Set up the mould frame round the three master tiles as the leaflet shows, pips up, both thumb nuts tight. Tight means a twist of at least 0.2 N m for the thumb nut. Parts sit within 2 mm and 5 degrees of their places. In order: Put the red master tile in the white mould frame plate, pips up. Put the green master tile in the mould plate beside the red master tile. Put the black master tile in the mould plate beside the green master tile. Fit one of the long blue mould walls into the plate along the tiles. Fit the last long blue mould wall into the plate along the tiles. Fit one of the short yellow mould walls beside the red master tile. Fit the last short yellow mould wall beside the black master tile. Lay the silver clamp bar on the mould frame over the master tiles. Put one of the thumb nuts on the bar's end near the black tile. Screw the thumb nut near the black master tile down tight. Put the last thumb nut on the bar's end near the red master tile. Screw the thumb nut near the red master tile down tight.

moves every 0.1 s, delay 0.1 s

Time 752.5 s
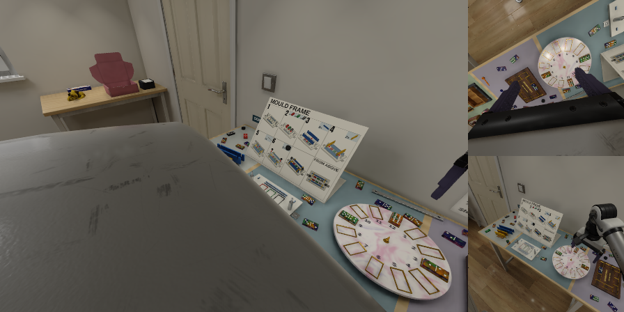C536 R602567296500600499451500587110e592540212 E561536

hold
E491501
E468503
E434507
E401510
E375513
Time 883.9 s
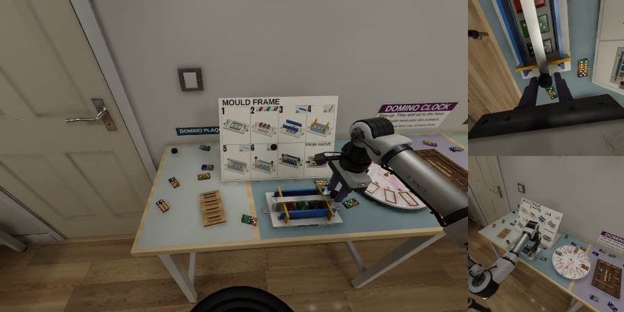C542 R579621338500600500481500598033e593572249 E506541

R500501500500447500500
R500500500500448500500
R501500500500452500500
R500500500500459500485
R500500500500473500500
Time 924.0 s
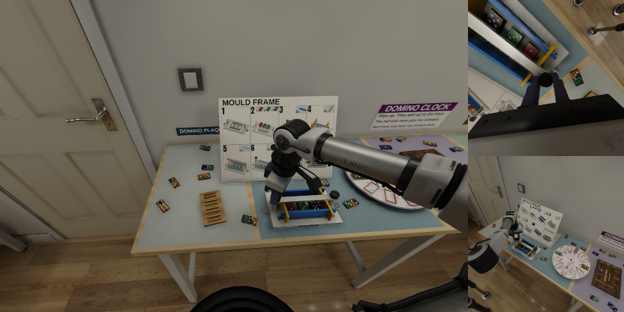C542 R533621334499600500447499415026e585547262 E506541

R501500501501498500510
R501500501501496500507
R501500501501491499500
R501500501501484499500
R500500501501468500500
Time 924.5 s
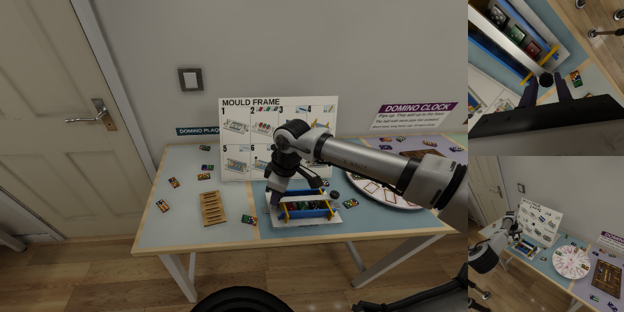C542 R533621334500600500458500409033e586548262 E506541

R500500500500453500500
R500500500500446499500e507520502
R500500500500445499500
R500500500500445499500
R500500500500445500500
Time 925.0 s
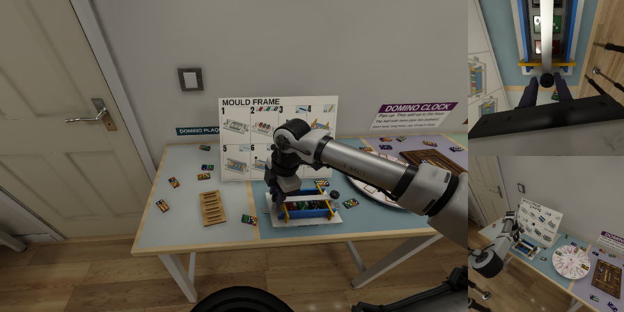C542 R533621334500600500548500412033e589557263 E506541

R500500500501445500500
R500501500501445500500
R500501500500445499500
R500500500500445499500e503516503
R500500500500445499500
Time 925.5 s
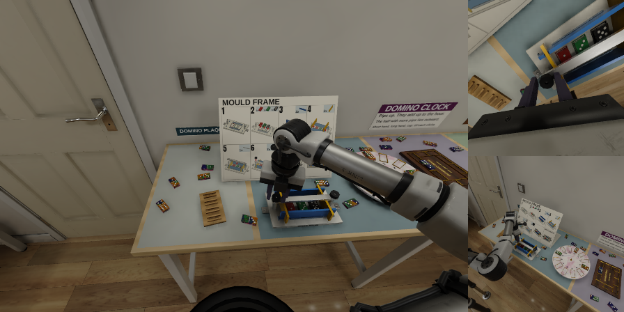C542 R533621334500600500600500494033e590565264 E506541

R500500500500445500500
R500500500500445500500
R500500500501445500500
R500500500501445499500
R500500500500445499500
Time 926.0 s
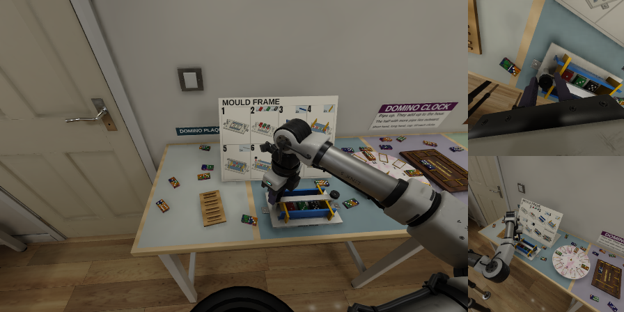C542 R533621334499600500567500575033e591570265 E506541

R500500500500445499500
R500500500500445500500e501514502
R500500500500445500500e500508502
R500500500500445499500e500494499
R500500500500445499500
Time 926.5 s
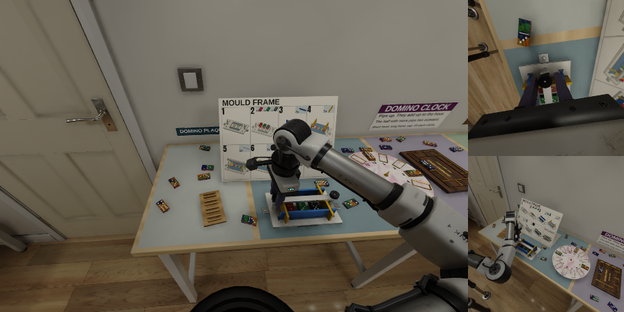C542 R533621334500600500463500593033e591575266 E506541

R500500499500445500500
R500501500500445500500
R500500500501445500500e500497498
R500500500501445499500e499488498
R500500500500446499500
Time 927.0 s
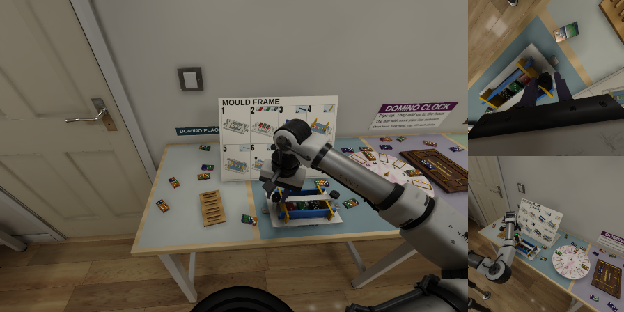C542 R533621334500600501402500518033e591574266 E506541

R500500500500451499500
R500500500500458500486
R500499500500473500500
R500499500500487500500
R500500500500497500500
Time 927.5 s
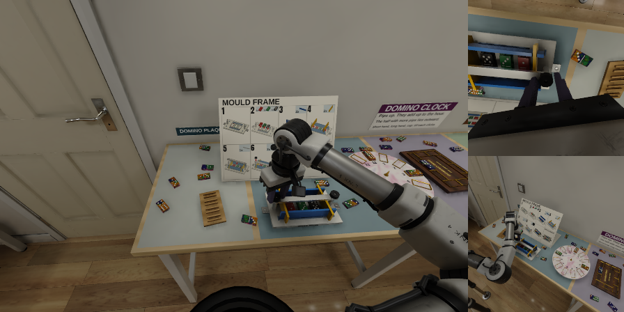C542 R533621334499600500409500459029e591576266 E506541

R501500500500503500500
R500500500500512500500
R500500500500523500493
R500500500500538500500
R500500500500549500500
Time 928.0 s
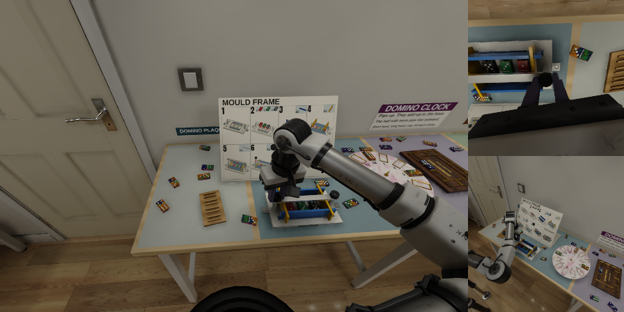C542 R533621334500600501402500480025e591576266 E506541

R500500500500554501500
R500500500500555501500
R499500500500555501500
R499500500500555501500
R499500500500556502500
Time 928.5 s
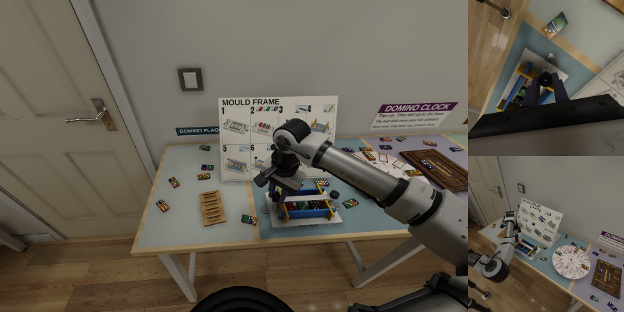C542 R534621334501600500437500578025e591568265 E506541

R498500500500556502500
R498500501500555501500
R498500501500555501500
R498500502500555501500
R498500502501555501500
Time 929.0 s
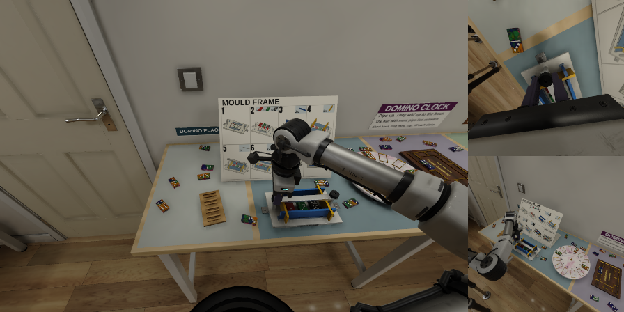C542 R534621334500600499532501595025e589561264 E506541

R498500502501556501500
R499500502501556501500
R499500502501555501500
R499500502501555501500
R499500502501555501500e500499499
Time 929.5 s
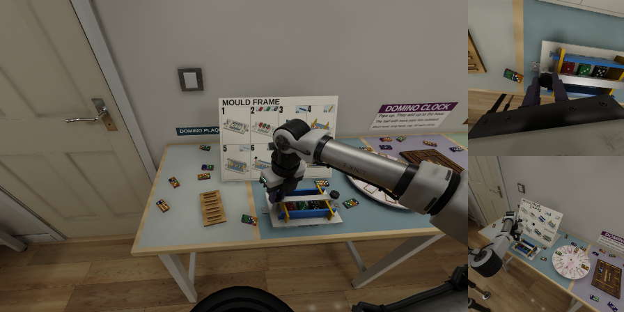C542 R534621334500600499595500532024e588553263 E506541

R499500503501556501500e501503500
R499500503501556501500e500499500
R499500503501555501500e502504500
R500500502501555501500
R500500502501555501500e501503499
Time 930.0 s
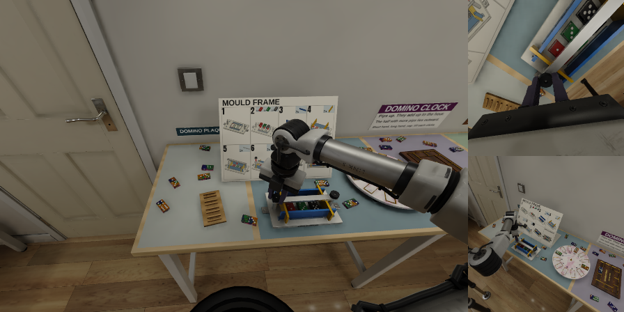C542 R533621334500600499578499437024e587552263 E506541

R500500502501556501500e502506499
R500500502501556501500
R500500502501555501500e501503499
R500500502501554501500e502504498
R500500502501547501500
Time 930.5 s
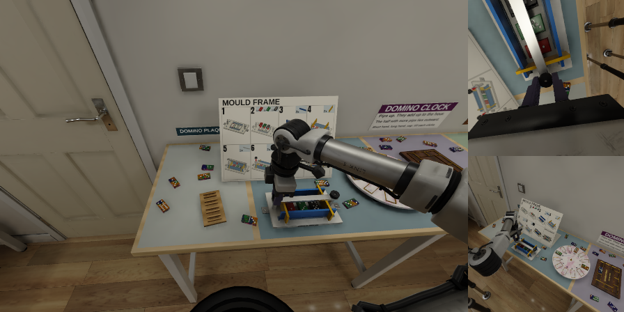C542 R533621334500600499478499402024e587553263 E506541

R500500502501536500500
R500500502501520500500
R500500502501508500500
hold
hold
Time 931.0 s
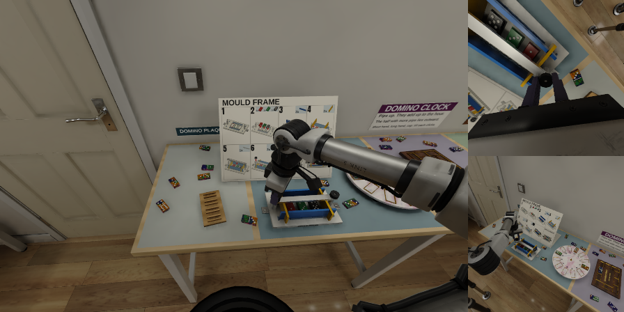C542 R533621334499600500446500416024e586549262 E506541

R500500502501498500510
R500500502501496500509
R500500502501491500500
R500501501500483500500
R500500500500468500500e505514501
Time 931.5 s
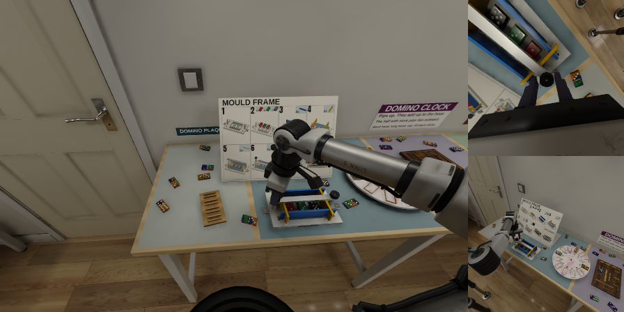C542 R533621334499600500454500411033e587550262 E506541

R500500500500454499500
R500500500501447499500
R500500500500446499500
R500500499500446500500
R500500500500446500500e504519503
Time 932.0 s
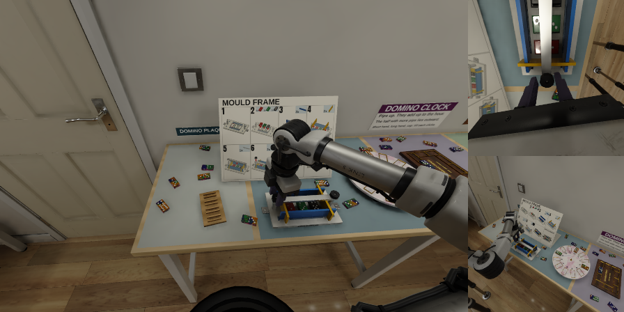C542 R533621334500600500537500407033e589557263 E506541

R501500500500446499500
R500500500501446499500
R500500500501446500500
R500500500500446500500
R500501500500446499500
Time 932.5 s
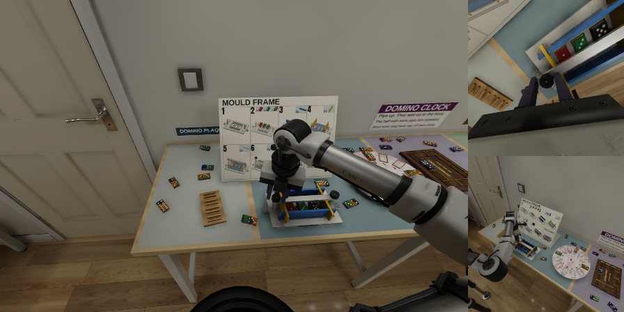C542 R533621334499600500598501480033e590566264 E506541

R500501500500445499500
R500500500500445500500e501514503
R500500500500446500500
R500500500501446500500
R500500500501446499500
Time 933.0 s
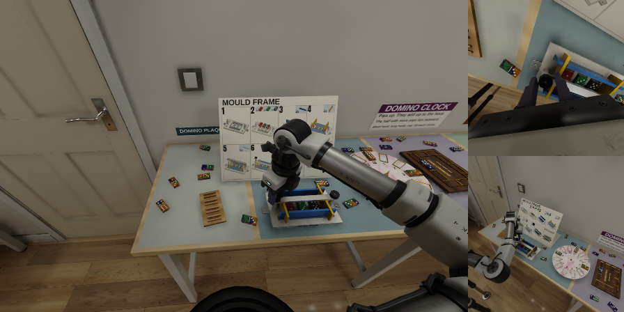C542 R533621334499600500570500571033e591572266 E506541

R500500500500446499500
R500500500500445499500e500502501
R500500500500445500500e500493498
R500500500500446500500
R500500500500446499500
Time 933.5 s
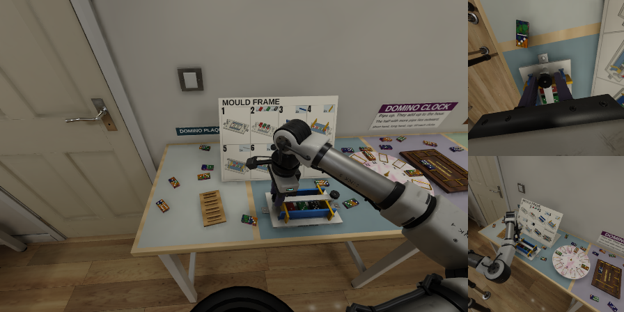C542 R533621334500600500468500595033e591574266 E506541

R500500500501447499500
R500500500500451500500e500502500
R500500500500458500485e500489497
R500500500500473500500
R500499500500487500500
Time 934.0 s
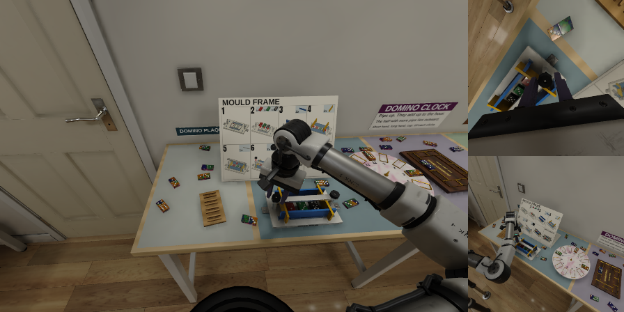C542 R533621334500600500412499547033e591574266 E506541

R500500500500497500500
R500500500500503500500
R499500500500512500500
R499500500500522500500
R499500500500536500493
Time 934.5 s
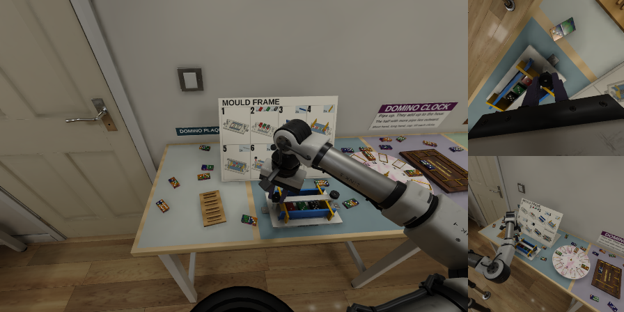C542 R534621334500600500417500556024e591572265 E506541

R499500500500547500504
R499500501500552501500
R499500501500554501500
R499500501500554501500
R498500501500554501500
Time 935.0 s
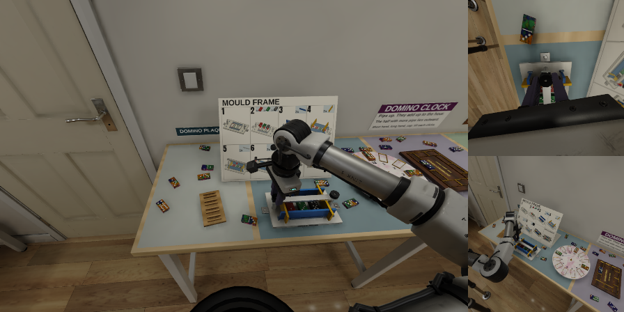C542 R534621334500600500484500599024e591568265 E506541

R498500501500554501500
R498500502500554501500
R498500502500553501500
R498500502501554501500
R499500503501554501500
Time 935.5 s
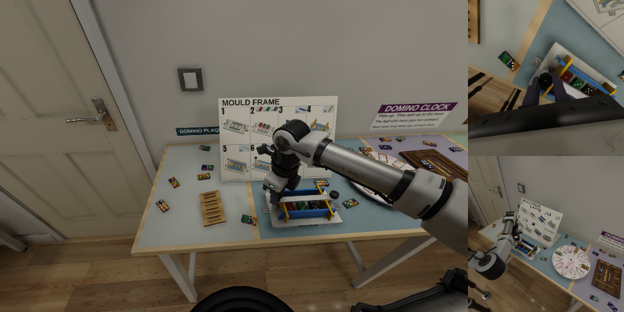C542 R534621334501600499578500562024e589558264 E506541

R499500503501552501500
R499500503501545501500
R499500503501536501500
R499500503501521501500
R499500503501509501500
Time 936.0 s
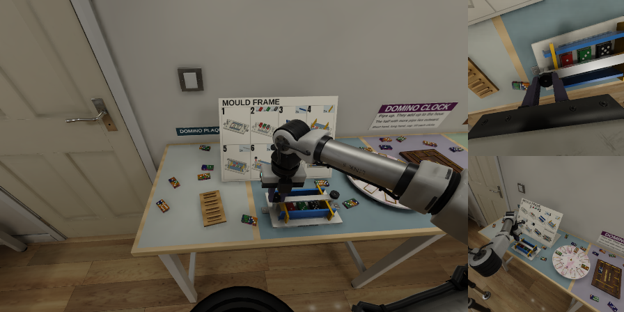C542 R534621334500600499600500499024e587553263 E506541

hold
hold
R499500503501513500500
R499500503501524500500e499497500
R500500503501528501500e502508501
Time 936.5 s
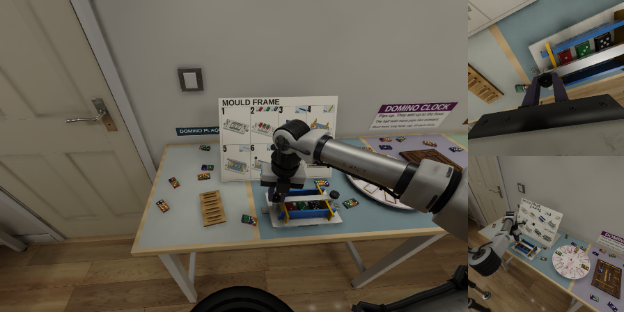C542 R533621334500600499599500486024e587551263 E506541

R500500502501527501500e503511501
R500500502501525501500
R499500501500522500500
R499500501500519500500
R499500501500517501500
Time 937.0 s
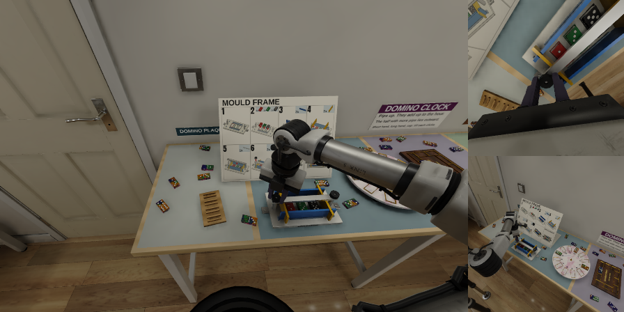C542 R534621334500600500584500445026e587552263 E506541

R499500500500515501500
R498500500500514501500
R498500500500513500500
R498500501500513500500e503508501
R498500501500512501500e505517502
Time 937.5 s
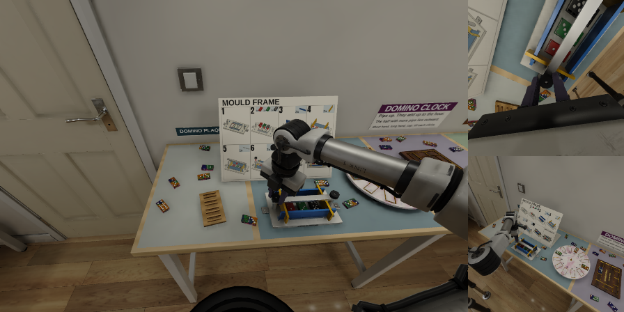C542 R534621334500600500571500429026e586550262 E506541

R498501501500511501500
R498501501501508501500
hold
hold
R498500501500505501500
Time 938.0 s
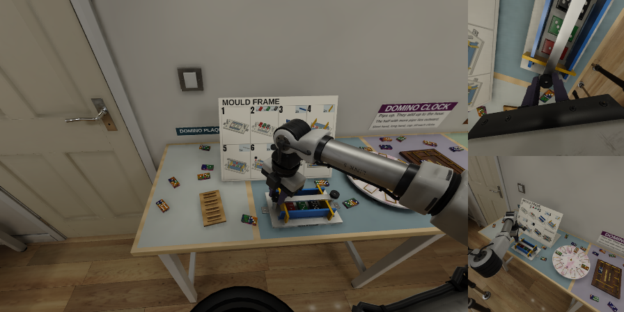C542 R534621334500600500561500421025e588553263 E506541

R498500501500510501500
R498500501500513501500
R498500501501512501500e500500500
R498500501501512500500
R498500501500513501500
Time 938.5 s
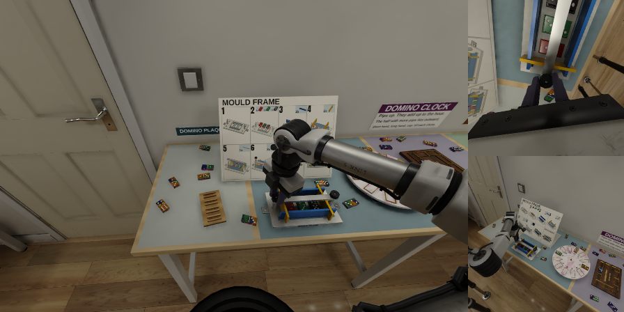C542 R534621334500600500547500412024e587553262 E506541

R498500501500513501500
R498500501500513501500
hold
hold
hold
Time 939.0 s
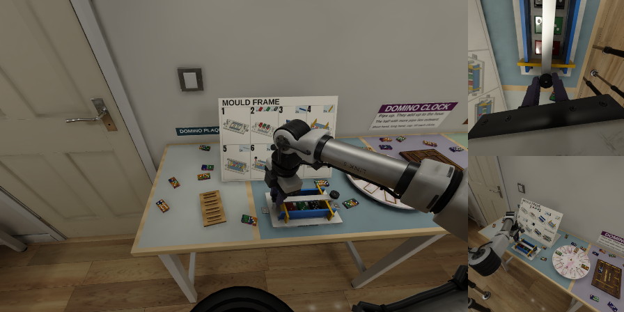C542 R534621334500600500533500406024e587551262 E506541

R498500502501503501510
R498500502501503501509
hold
hold
hold
R500500500500501500500
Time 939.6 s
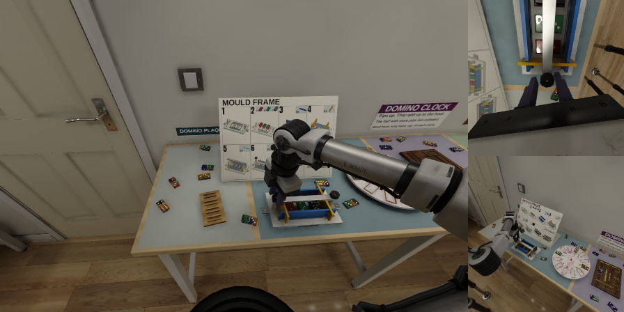C542 R533621334499600500532501405033e587551262 E506541

hold
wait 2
R500495500
R500488499e500499498
R500479497e503507497
R501472493500500500508e503507493
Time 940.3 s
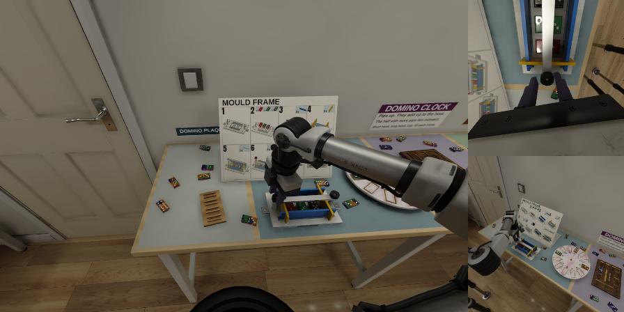C542 R533618334499600500531500405033e587552262 E506541

R502468483e502498482
R502468472500500500514
R502471467
R502475469499500500503
R501482477
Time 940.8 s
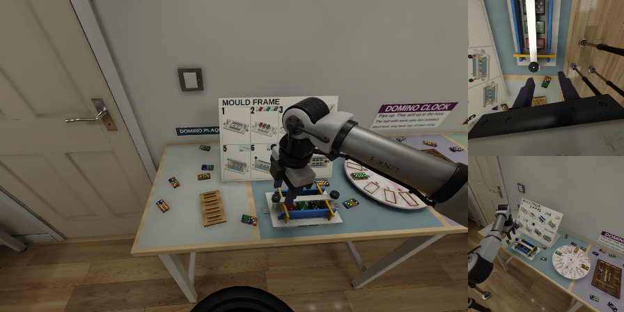C542 R534603324500600501531501405047e588549251 E506541

R501489485
R500496493
R500499498
hold
hold
